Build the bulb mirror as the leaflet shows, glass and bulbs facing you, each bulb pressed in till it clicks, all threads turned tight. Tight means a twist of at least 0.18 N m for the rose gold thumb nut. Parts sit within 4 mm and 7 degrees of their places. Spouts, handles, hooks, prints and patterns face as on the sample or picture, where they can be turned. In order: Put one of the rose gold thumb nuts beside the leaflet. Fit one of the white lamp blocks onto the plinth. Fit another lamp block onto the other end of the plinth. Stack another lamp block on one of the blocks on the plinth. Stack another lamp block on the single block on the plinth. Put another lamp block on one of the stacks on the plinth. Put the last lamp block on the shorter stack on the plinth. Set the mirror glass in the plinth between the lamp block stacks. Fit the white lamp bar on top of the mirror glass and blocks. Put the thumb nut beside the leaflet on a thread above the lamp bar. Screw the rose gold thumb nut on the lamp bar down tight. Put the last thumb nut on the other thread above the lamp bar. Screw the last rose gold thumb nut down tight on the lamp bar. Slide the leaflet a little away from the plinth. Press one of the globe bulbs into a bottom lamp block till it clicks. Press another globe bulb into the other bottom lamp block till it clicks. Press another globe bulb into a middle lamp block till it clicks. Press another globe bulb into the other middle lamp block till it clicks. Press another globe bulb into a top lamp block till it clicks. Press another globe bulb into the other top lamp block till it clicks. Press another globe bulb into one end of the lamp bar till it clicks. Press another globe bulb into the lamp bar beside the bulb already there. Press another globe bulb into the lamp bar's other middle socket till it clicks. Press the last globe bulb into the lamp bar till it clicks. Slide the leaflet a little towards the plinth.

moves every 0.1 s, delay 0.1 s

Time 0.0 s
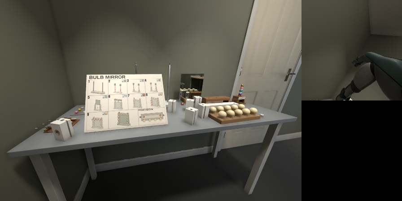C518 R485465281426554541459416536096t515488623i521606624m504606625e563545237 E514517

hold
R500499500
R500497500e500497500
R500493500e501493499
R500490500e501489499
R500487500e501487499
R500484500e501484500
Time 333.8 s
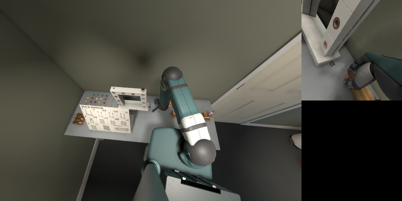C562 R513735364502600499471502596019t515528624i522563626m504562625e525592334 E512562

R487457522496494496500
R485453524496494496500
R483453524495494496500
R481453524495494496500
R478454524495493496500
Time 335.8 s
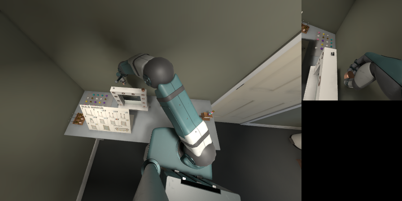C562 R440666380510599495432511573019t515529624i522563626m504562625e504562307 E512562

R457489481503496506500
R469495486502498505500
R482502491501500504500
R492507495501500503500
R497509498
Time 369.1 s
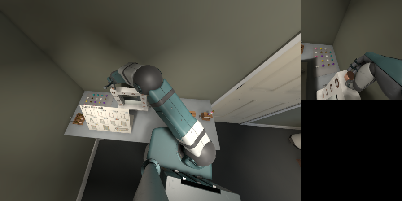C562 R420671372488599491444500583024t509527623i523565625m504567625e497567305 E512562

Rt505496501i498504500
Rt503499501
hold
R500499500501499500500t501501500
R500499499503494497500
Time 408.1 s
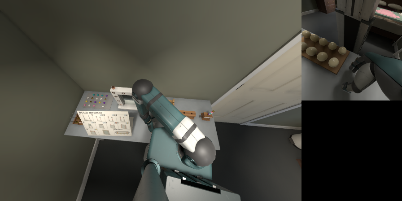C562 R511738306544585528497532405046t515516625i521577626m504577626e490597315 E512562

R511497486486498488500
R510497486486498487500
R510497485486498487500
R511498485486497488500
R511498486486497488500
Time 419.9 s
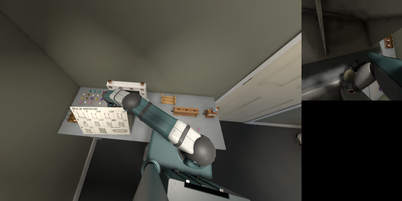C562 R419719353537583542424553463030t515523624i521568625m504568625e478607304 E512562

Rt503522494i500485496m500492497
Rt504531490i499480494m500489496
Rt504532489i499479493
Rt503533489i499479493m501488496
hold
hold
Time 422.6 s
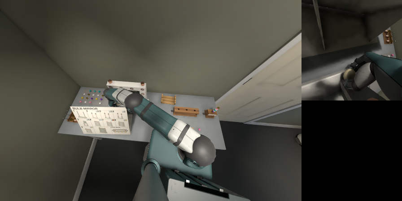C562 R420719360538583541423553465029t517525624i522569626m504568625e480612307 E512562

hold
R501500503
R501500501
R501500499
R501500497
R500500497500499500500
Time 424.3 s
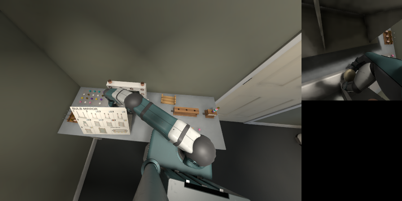C562 R420719359538583542423553465047t515516624i521578625m504578625e479611306 E512562

Rt500501500i500499500m500499500
hold
hold
R499496496
R498492493500499500500
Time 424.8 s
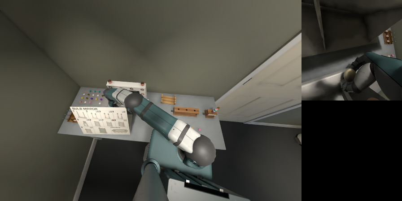C562 R420719359538583542423553465046t515517624i521577625m504577625e480611306 E512562

R497489491500498500500
R497488489500497499500
R501490488498494496500
R507494488497491493500
R517497487495489491500
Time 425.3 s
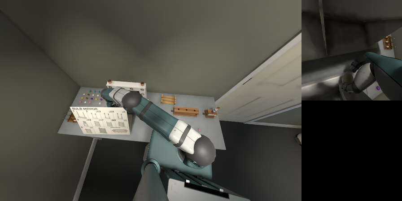C562 R419714354538582543428555458046t515517624i521577625m504577625e478605304 E512562

R526498487494488489500
R534498487493488489500
R540500487492490489500
R544501487492491490500
R546502487491492490500
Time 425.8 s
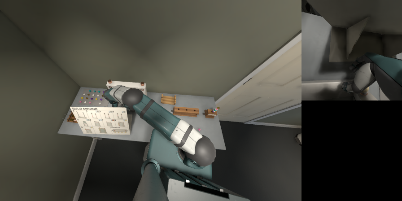C562 R436713347544579542450561438046t515517624i521577625m504577625e480599304 E512562

R547501486491494491500
R549501485491495491500
R550501483491495492500
R550501483491495493500
R547500482491496493500
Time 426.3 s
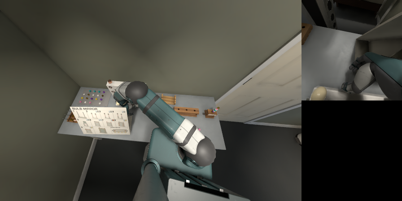C562 R462714338551578535467556424046t515517624i521577625m504577625e485590307 E512562

R545500482490497493500
R543500482491497494500
R543500482491497495500
R545499480490497495500
R547499478488498495500
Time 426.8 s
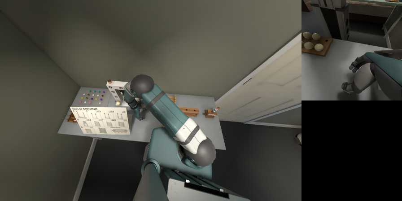C562 R490714327557578524478543412046t515517624i521577625m504577625e492584312 E512562

R547499477487498495500
R546498477486499495500
R546498477485500494500
R545498477483501495500
R542498479482502495500
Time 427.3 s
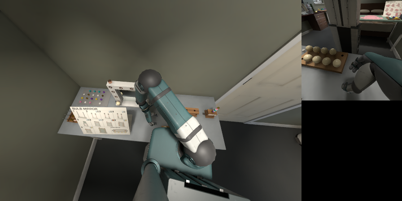C562 R513713316563577507483523404046t515517624i521577625m504577625e498584318 E512562

R538498482482504495500
R533499485482505495500
R529499488483506496500
R527500490483506497500
R525501491483507498500
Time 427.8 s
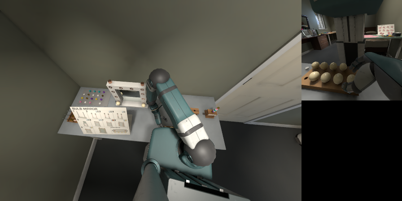C562 R532712306568570477475492404046t515517624i521577625m504577625e509593328 E512562

R523501492483507499500
R521501492484507499500
R517501493487506500500
R513501495490505500500
R508501497493504500500
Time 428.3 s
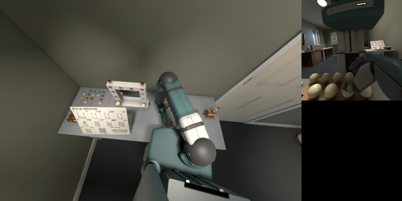C562 R543712301564559450463466414046t515517624i521577625m504577625e522606336 E512562

R505501498496502500500
R502500499498501500500
hold
hold
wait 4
R500504500
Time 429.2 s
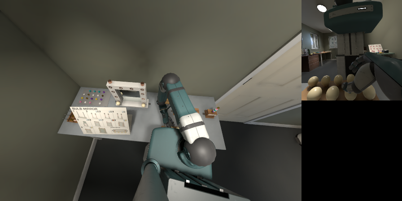C562 R544712300562555444460461417046t515517624i521577625m504577625e525610337 E512562

R500509500
R500516499
R500522499
R500522500
R500519500
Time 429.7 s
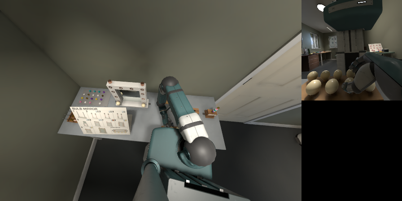C562 R544720300562555444460461417046t515517624i521577625m504577625e525616337 E512562

R500514500
R500510500
R500505500
hold
hold
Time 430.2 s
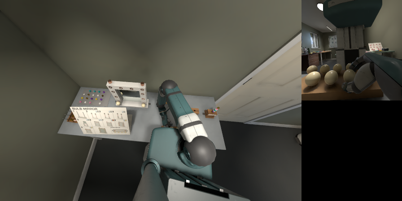C562 R544726300562555444460461417046t515517624i521577625m504577625e525623337 E512562

Rt500505500i500495500m500495500
hold
Ri500495500m500495500
Rt500504500i500495500m500495500
Ri500495500m500495500
Rt499500500i500498500m500495500
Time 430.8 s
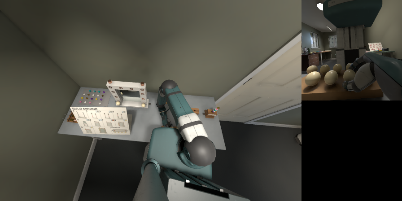C562 R544726300562555444460461417034t516521624i521571625m504571625e525623337 E512562

Rt500502500i500498500m500499500
Rt500510498i500495499m500498499
Rt501517496i500490497m500497498
Rt501519495i500489497m500495498
Rt501518496i499488497m501493498
hold
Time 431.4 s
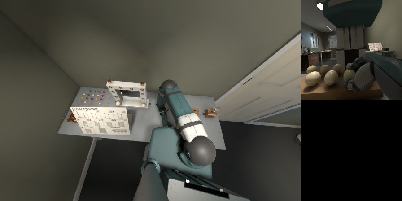C562 R544726300562555444460461417031t515524624i522569625m504569625e525623337 E512562

hold
Rm500493498
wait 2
R500497500
R500493500
R500488500
R500483500500500499500
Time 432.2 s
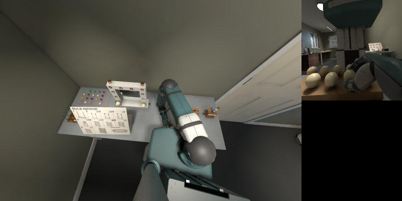C562 R544724300562556445460461417031t515523624i521569625m504569625e525622337 E512562

R500479500
R500478500
R501483500
R501490500
R500495500
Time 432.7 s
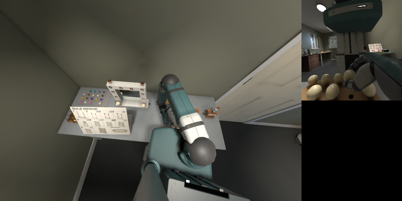C562 R545714300562555445460462417031t515523624i521569625m504569625e525612337 E512562

hold
hold
hold
R499500501501500500500
R497499502503499500500
R494497503507497499500
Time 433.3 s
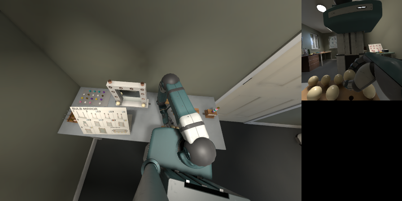C562 R544713301563556445460462416031t515523624i521569625m504569625e524610337 E512562

R490495504510496499500t502518496
R486494507513495499500
R483494508515495499500
R480494509517494500500
R478494509517494501500
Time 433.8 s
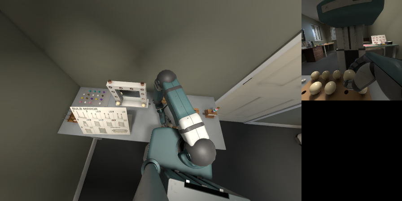C562 R538711304567563462466480408031t516523624i521569625m504569625e517599333 E512562

R476494509517495501500
R474495510518495502500
R470496513518496503500
R466497516518496503500
R462497519518498504500
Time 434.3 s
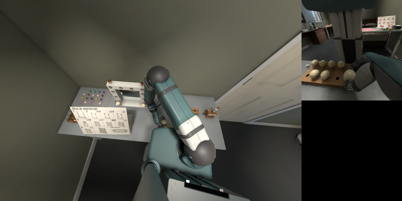C562 R524709311568573492476511404031t516523624i521569625m504569625e506584323 E512562

R459496521518499505500
R457496523517501506500
R456496524517502506500
R455496525516503507500
R455496524516504508500
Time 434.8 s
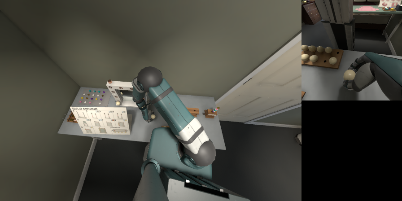C562 R501707323562577517475540412031t516523624i521569625m504569625e497576313 E512562

R455496524515505508500
R455495523514505509500
R456495522513505510500
R456495520513506510500
R456495518512506510500
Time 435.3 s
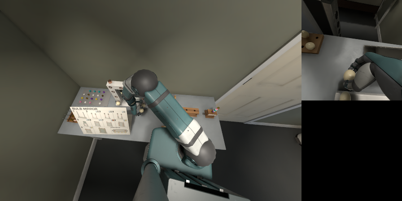C562 R476705335552579533460557428031t516523624i521569625m504569625e493574307 E512562

R455495516511505511500
R454495515511505512500
R452495514511506513500
R452494514510506514500
R452494513510506514500
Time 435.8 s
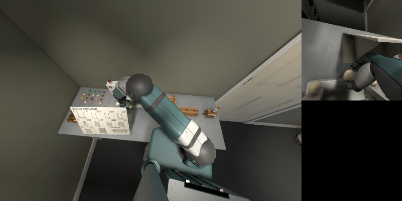C562 R450702345540580544441560446031t516523624i521569625m504569625e488576303 E512562

R454494512509506514500
R456495510508506514500
R463495509506505512500
R470496507505504510500
R479498504503502508500
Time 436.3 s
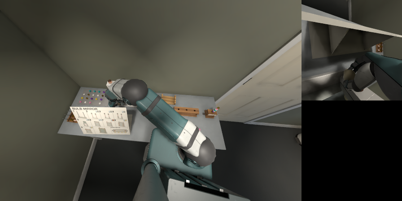C562 R424699352525581553421549463031t516523624i521569625m504569625e484580300 E512562

R487498502502501505500
R494498501
hold
hold
Rt502521494i500486496m501492498
Rt503530490i499480494m501489497
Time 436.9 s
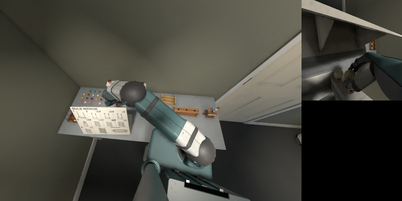C562 R419698353521581555417545466031t516523624i521569625m504569625e483581300 E512562

Rt503531489m501489496
Rt503532489i499479493m500488496
hold
hold
hold
R501500503500501500500
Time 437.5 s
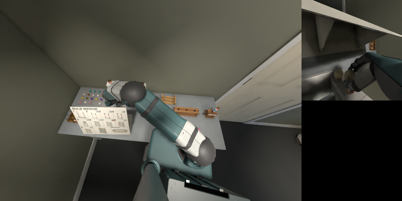C562 R419698353521581555417545466029t516524624i521568625m504569625e483581300 E512562

R501500505
R501501506500501500500
R501500506
R501500505
R500500504500501500500
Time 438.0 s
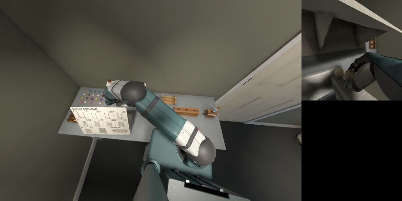C562 R420698355522581554417545467029t516524624i521568625m504569625e483582301 E512562

hold
hold
hold
R501500502
R501500505
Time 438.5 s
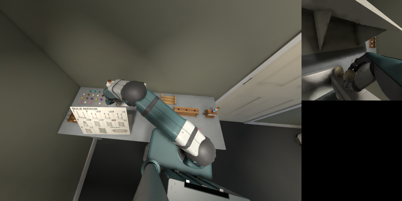C562 R420698356522581554417545467029t516524624i521568625m504569625e483583302 E512562

R501500507500501500500
R501500508
R501500508500501500500
R501500507500501500500
R501501507
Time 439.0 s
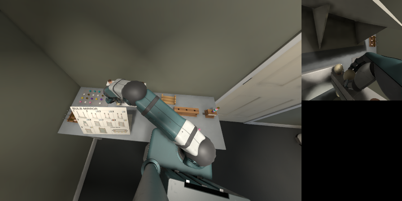C562 R420698359523581554416545468029t516524624i522568625m504569625e484584303 E512562

hold
hold
R501501503
R501501501
R501501499
R501500497500500500500
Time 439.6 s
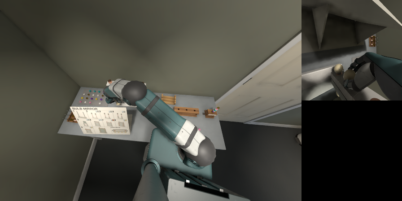C562 R420698359523581554416545468029t516524624i522568625m503569625e484584303 E512562

R500500497500499500500
R500500497
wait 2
R500500498t502517496i499489497m501494498
R500500499t500501500i500501500m500500501
R500500500t500498500i500502500m500502500
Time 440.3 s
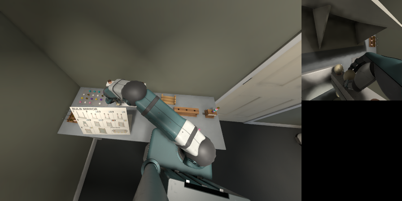C562 R419698358523581554416545468030t515524624i521568625m503569625e483583302 E512562

R500500501t500497500i500504500m500504500
R501500501t500493499i500508500m500508499
hold
R501500501t500496500i500504500m501504500
Rt500499500
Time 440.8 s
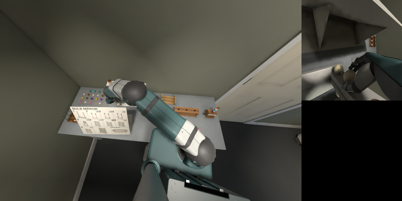C562 R420698358523581554417545468044t515517624i521576625m503576625e484583302 E512562

Rt500501500
hold
hold
R500496497
R499493493
R499489488500498499500
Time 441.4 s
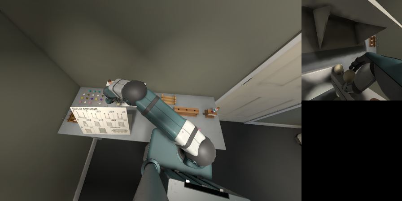C562 R420697358523581554417545468046t515516624i521577625m504577626e484583302 E512562

R500489485499496498500
R506492484498494494500
R514497484496493491500
R527503485494493488500
R537506486493493486500
